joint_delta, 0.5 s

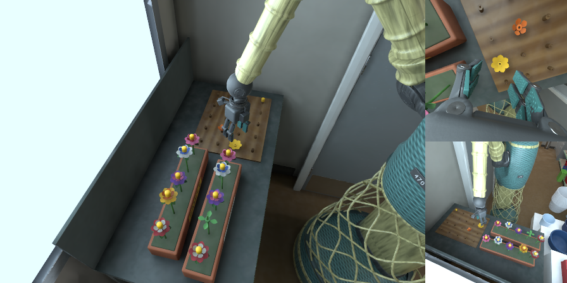R joints 144 15 -16 122 -8 -19 49, 578 -427 137, 1 0 -100, -90 -44 -1, 65. Torso joints 638. Base. Camera 808 222 912, -13 -62 -78, -97 22 -2

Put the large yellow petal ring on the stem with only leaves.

R424520506486496563485500 B500500500
